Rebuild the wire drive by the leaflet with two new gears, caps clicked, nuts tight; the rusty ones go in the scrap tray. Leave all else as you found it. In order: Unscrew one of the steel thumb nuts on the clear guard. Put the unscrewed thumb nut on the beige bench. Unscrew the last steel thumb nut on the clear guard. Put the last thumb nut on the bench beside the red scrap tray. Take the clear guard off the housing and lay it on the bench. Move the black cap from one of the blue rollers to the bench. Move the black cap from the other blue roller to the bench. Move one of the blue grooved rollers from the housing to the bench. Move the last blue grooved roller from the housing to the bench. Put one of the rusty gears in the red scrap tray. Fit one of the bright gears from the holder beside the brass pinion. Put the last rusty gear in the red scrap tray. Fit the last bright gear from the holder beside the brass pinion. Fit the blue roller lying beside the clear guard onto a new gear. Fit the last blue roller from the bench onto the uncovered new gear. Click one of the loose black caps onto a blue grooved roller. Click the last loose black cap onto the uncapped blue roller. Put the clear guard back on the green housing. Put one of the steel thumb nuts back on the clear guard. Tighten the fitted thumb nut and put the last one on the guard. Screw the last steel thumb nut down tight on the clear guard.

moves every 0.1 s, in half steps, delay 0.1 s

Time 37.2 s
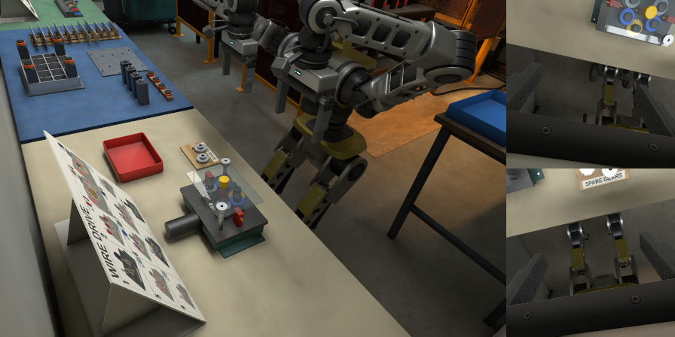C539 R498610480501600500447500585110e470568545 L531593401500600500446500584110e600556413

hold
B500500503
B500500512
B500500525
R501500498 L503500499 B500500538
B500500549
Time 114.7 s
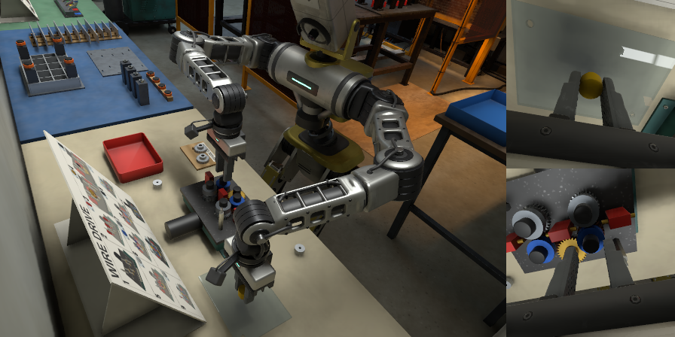C539 R495648422500600500447500585031e463592487 L511668350500600500446500584025e577599376

hold
hold
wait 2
R502508501
R502518501
R501526503 L500506500
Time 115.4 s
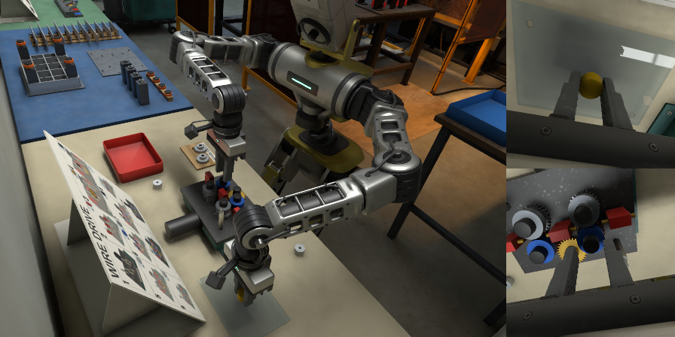C539 R495648422500600500447500585031e463592487 L511670351500600500446500584025e577601376

R499526502 L500512500
R500518500 L500512500
R500508500 L500506500
hold
hold
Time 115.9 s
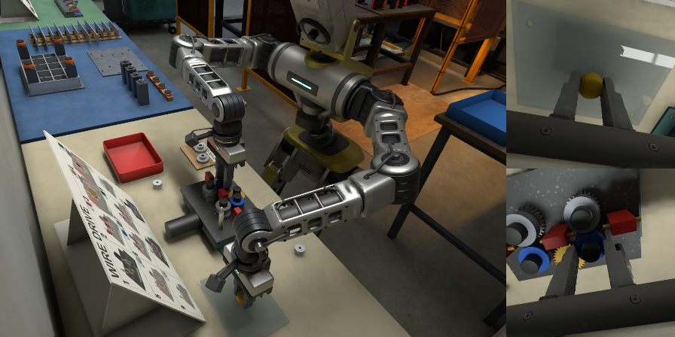C539 R495653423500600500447500585031e462595486 L511672351500600500446500584025e577602376

R500500500498498499469 L500500500500500500513
hold
R500500500500500500500
hold
R500496500e502488501 L500496500
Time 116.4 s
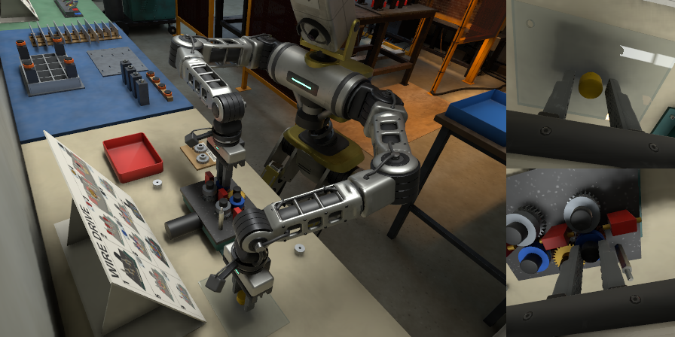C539 R495653423500600500446500584020e462595487 L511672351500600500446500584038e577602376

R500484500e502486501 L500476500
R497470501e501484503 L500452504500500500493
R484462511 L498444522
R467466519 L495448544
R442490534 L492450568
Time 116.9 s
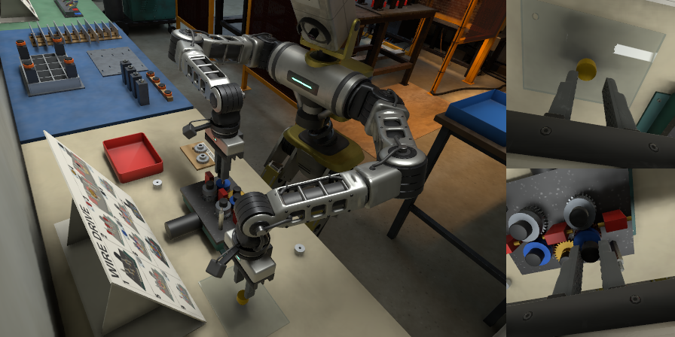C539 R493647424500600500446500584020e462591488 L511663354500600500446500584031e578598376

R422514545 L488450585
R413534551 L490454593
R415544552 L489458595e498470506
R419554548 L488462597e490472508
R422560545 L489466600e485474509
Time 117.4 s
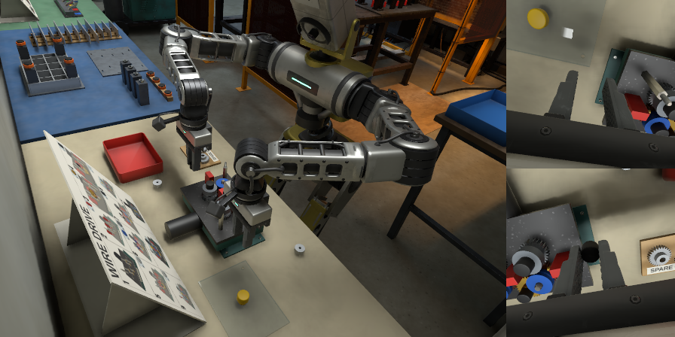C539 R472654436500600500446500584020e452595504 L508651377500600499446501584031e580591377

R430568539 L489470600e479476510
R444572533 L490474598e473476513
R465564521 L490484591
R486546508 L491496577
R497524501 L494510546
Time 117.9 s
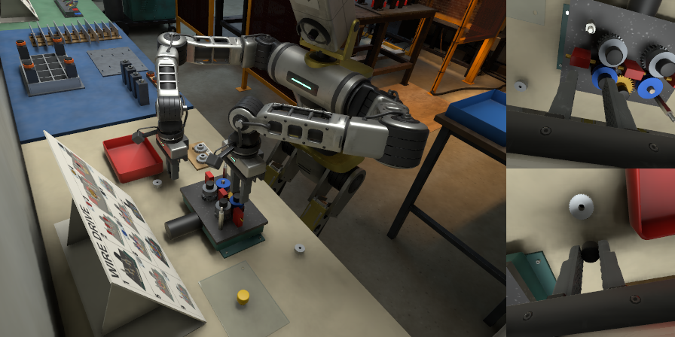C539 R458671444500600500446500584020e447604515 L505644403500600499446501584031e574584380

L497520519
L500518504
hold
hold
hold
L500508500
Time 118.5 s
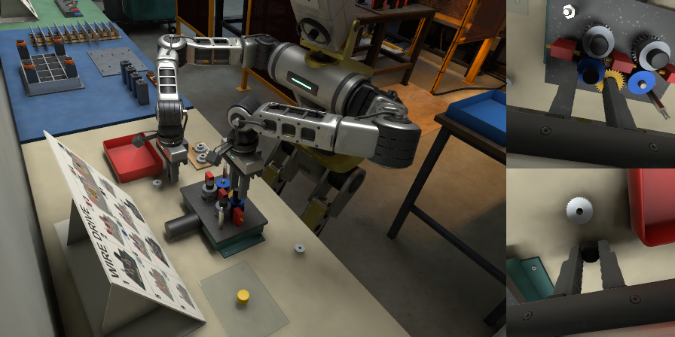C539 R457673444500600500446500584020e447605515 L504647407500600500446500584031e571585380

R500502500 L500518500
R500508500 L500524500
R500514500 L500524500
R501512498 L500518500
L500510500
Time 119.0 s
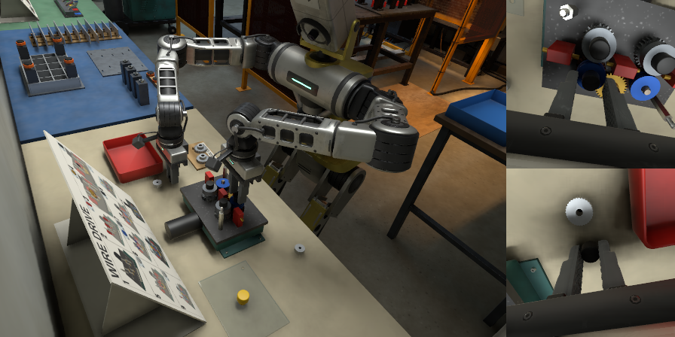C539 R457674444500600500446500584020e447606515 L504652407500600500446500584031e570587380

R500502500
hold
R499502502500500500511 L500498500502500501469
hold
R502500501 L500500500
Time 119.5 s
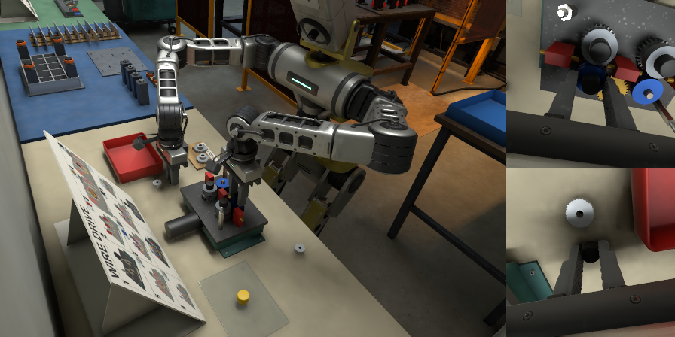C539 R457675444500600500446500584020e447606514 L504653407500600500446500584020e571588380

hold
hold
hold
R501494498 L500498500
R504470498 L500486500
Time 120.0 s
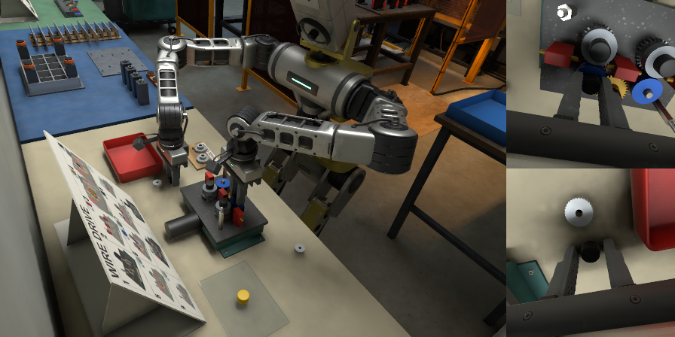C539 R458675444500600500446500584031e447606515 L504653407500600500446500584020e571588380

R509444494500500500513 L501474498
R526426486e506456483 L511470490
R545424474e511454471 L523482479
R558430466e516464460 L542502460e548498488
R565440461 L558522447
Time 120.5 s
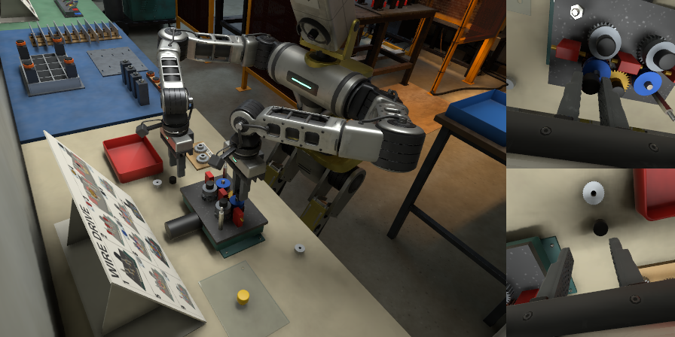C539 R463661441500600500446500584044e448598512 L507648405499600501446499584020e574586379

R572448458 L565536439
R576456456 L568546439
R579464453 L566550440498500499500
R579472453 L564556441
R572488458 L558558447
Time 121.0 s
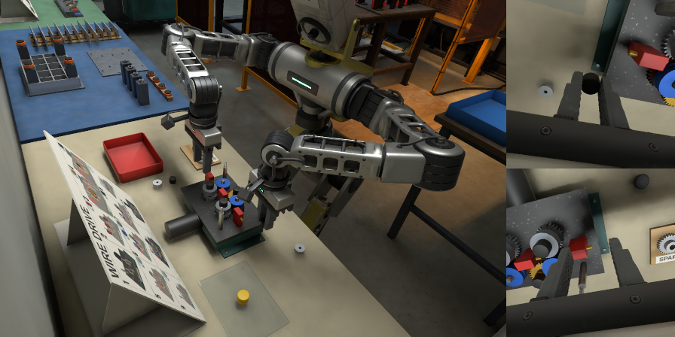C539 R482647430500600500446500584044e456592497 L523658389500600501446499584020e594592375

R558502466 L551560454e548522502
R535516479 L530552472
R514524492 L510538488
R503518499 L502522497
hold
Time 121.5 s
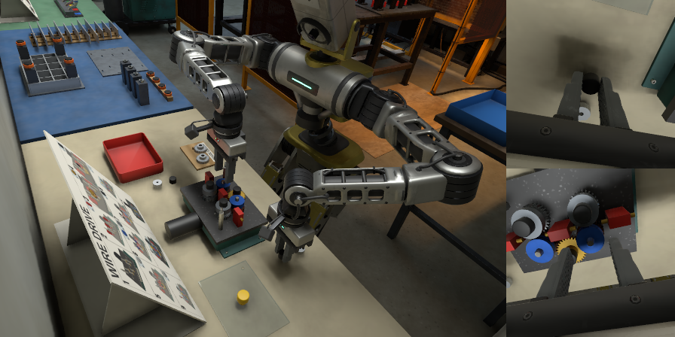C539 R495649423500600500446500584044e462592487 L534672380500600500446500584020e604598375

hold
hold
R498508499
R500518500 L500500500
R500532500 L500506500
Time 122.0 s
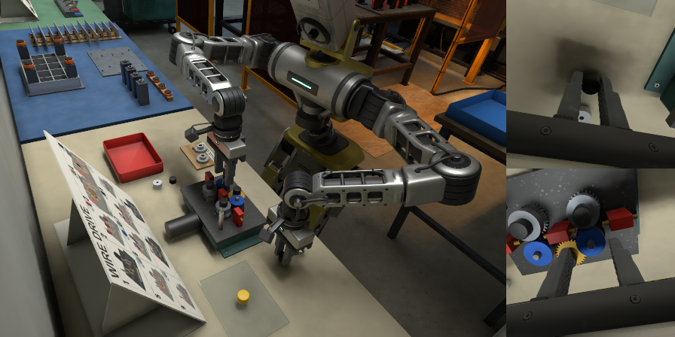C539 R495650422500600500446500584044e462593487 L534673380500600500446500584020e603599375

R500538500 L500514500
R500528500 L500512500
R500512500 L500506500
hold
hold
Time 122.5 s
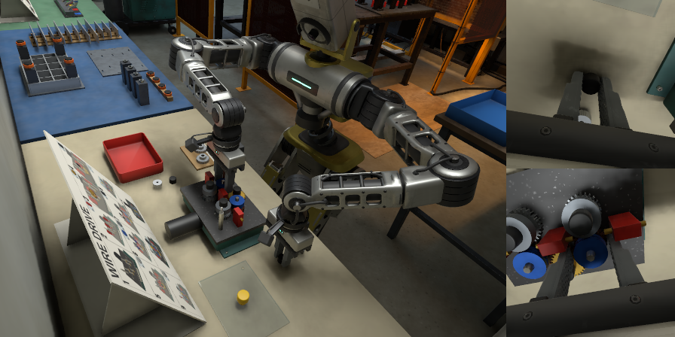C539 R495657423500600500446500584044e462596486 L534675379500600500446500584020e603600375

R500500500500500500460 L499500502500500500511
R500500500500500500460
R500500500500500500463 L500500500
hold
R500498500 L500496500
R500488500 L499478502
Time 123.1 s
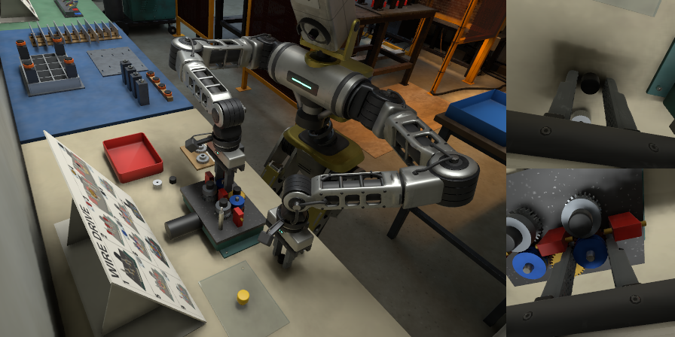C539 R495657423500600500446500584037e462596486 L534675380500600500446500584031e603600375

R500472500 L494456506500500500513
R499452502 L481440519
R495442504 L464434534
R482454517e492470521 L450434544e451464499
R464476534 L444436550e441460503
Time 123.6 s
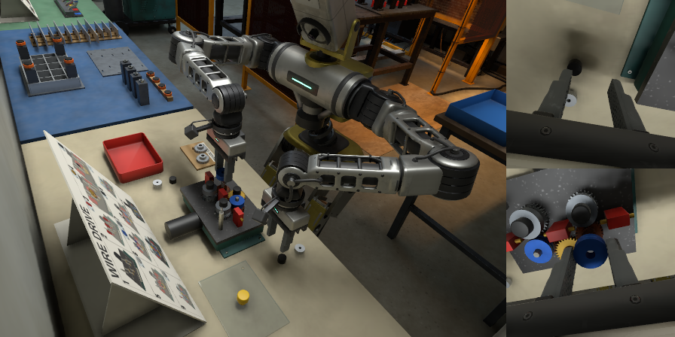C539 R494647423500600500446500584037e462592487 L529661385500600500446500584044e601596375

R449504550 L442440553e436462507
R438524560 L440444557
R436540563 L436450559
R440548561 L436460559
R442558558 L444480550
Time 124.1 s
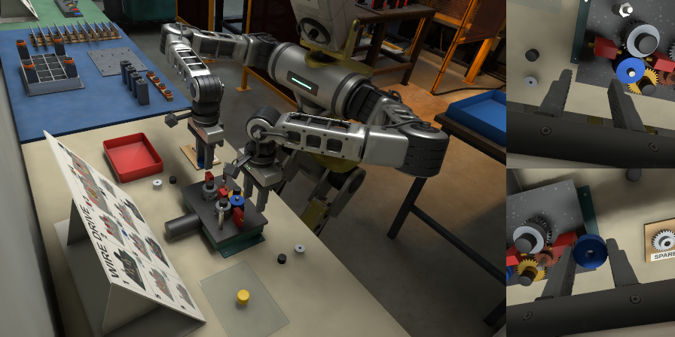C539 R479651438500600500446500584037e453593503 L512646400500600500446500584044e583586377

R445562553 L455500540
R454568546 L473520523
R465570537 L489528510e486504503
R480558520 L500520500
R491540506
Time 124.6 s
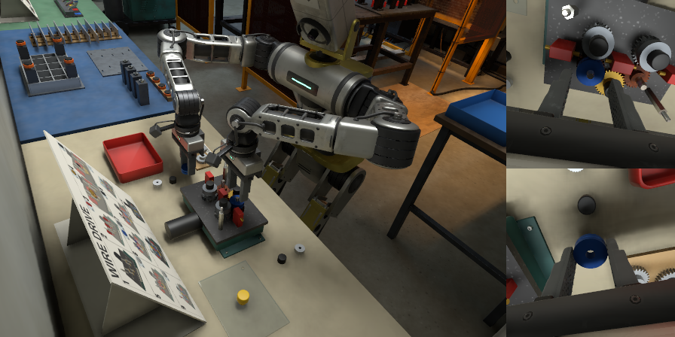C539 R467669450500600500446500584037e447602518 L504649407500600500446500584044e571585380

R497520501
L500500500
hold
hold
L500510500
R500500500 L500520500
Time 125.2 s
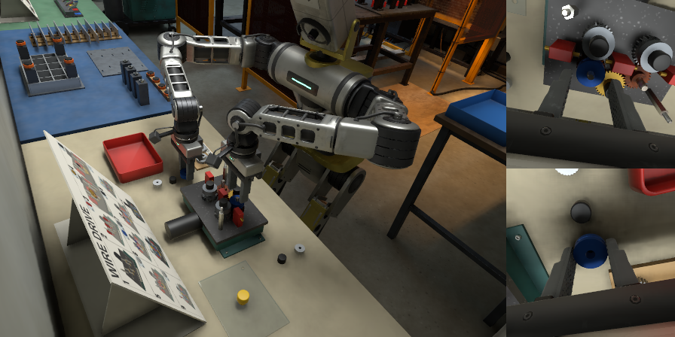C539 R467673450500600500446500584037e446605518 L504649407500600500446500584044e571585380

R500506500 L499532502
R500512500 L499538502
R500512500 L502528501
R500506500 L501510498
L500502500
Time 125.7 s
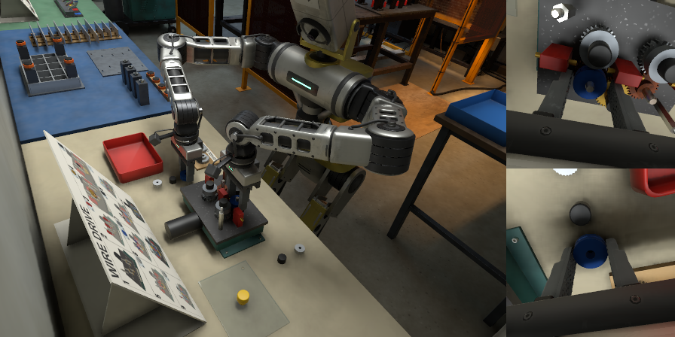C539 R467675450500600500446500584037e447606518 L504656407500600500446500584044e570589380

hold
R500500500500500500510 L500500500500500500460
R500500500500500500507 L500500500500500500460
L500500500500500500461
hold
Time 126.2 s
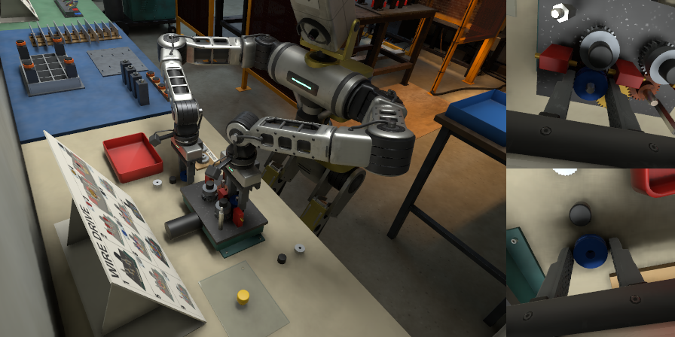C539 R467675450500600500446500584044e447606518 L504657407500600500446500584037e570589380

R500496500 L500498500
R502472501e500480500 L500486500e500500500
R504444498500500500487 L500472500e503486502
R514428485 L500458500e507476504
R530424472 L503450495e510476504
R544428457 L512458477e523484498
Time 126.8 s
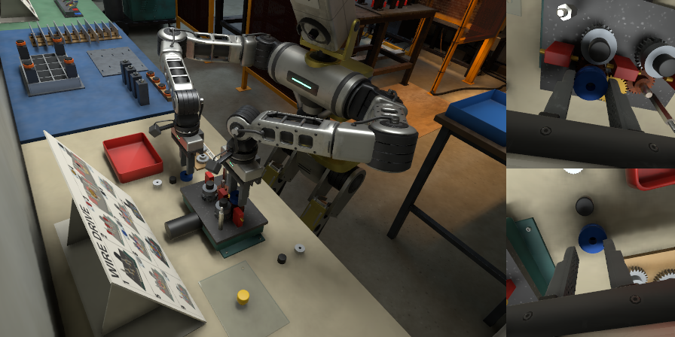C539 R468665449500600500446500584031e447600517 L504651407500600500446500584037e571586380

R552434448 L525476457
R557442444 L538500437
R561450442 L547516423
R564458437 L549532420
R564468437 L548542421
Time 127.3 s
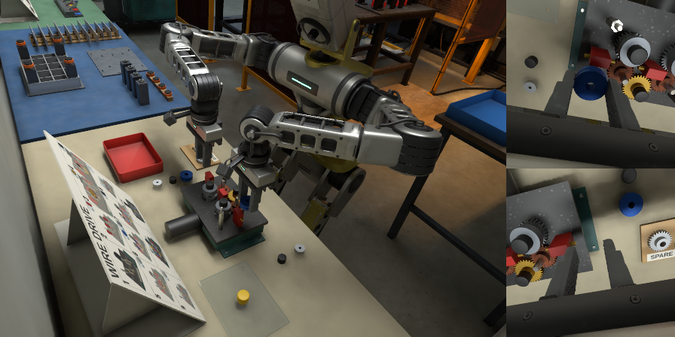C539 R482648435500600500446500584031e453592502 L512647394500600500446500584037e582587377

R556488446 L543554428e550526492
R544508457 L541562436e539526494
R525526476 L532570449e527526496
R509530489 L523574465
R501520498 L510562480
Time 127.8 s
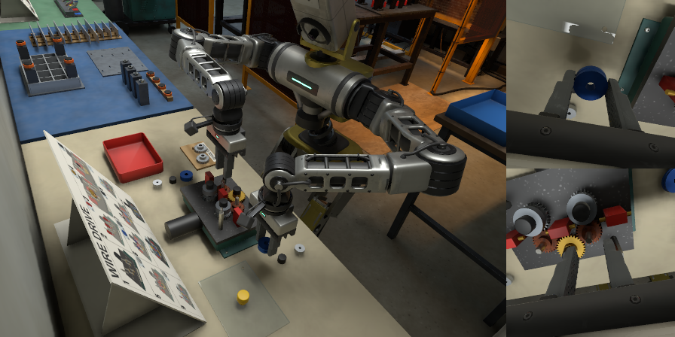C539 R495647423500600500446500584031e462591487 L523662376500600500446500584037e594595375

R500508500 L504542493
L500520500
L499506502
hold
hold
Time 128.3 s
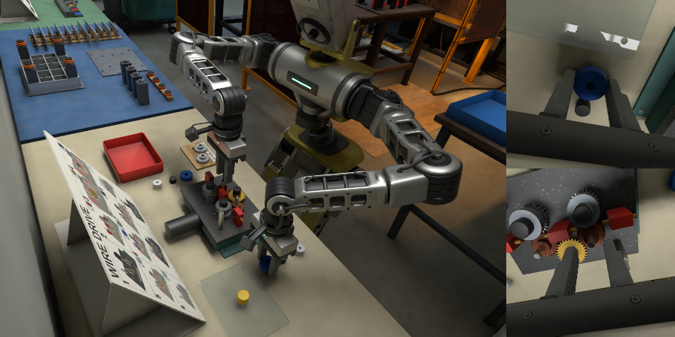C539 R495649422500600500446500584031e462592487 L525672374500600500446500584037e594599375

R499508502
R499518502
R499528502
R500532500 L500500500
R500536500 L500508500
R500534500 L500514500
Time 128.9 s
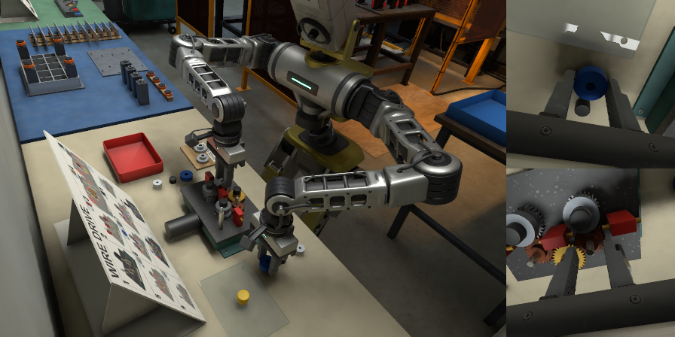C539 R495655423500600500446500584031e462595487 L525672374500600500446500584037e594599375

R500522500 L500512500
R500508500
R500502500
R500500500500500500469 L500500500500500500510
L500502500500500500507
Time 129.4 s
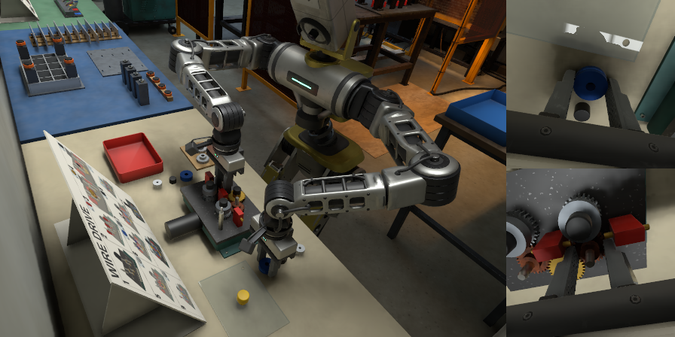C539 R495660423500600500446500584031e462598486 L525675374500600500446500584037e594599374

hold
hold
R500496500 L500496500500500500503
R500484500 L500478500
R500468500 L500462500
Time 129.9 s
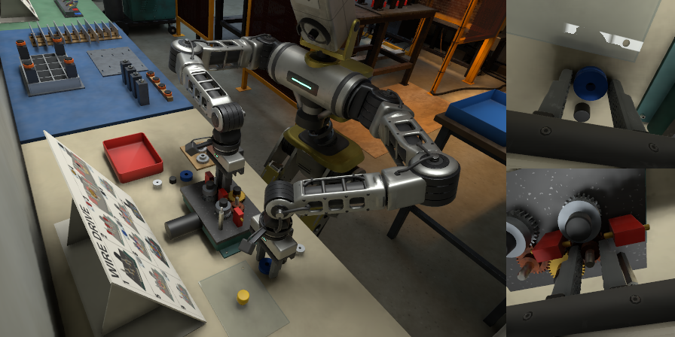C539 R495660423500600500446500584021e462598486 L525675374500600500446500584047e594600374

R500442500 L502470501
R500422500e507454504 L500488500
R494424501
R487444506
R460468517 L500500500
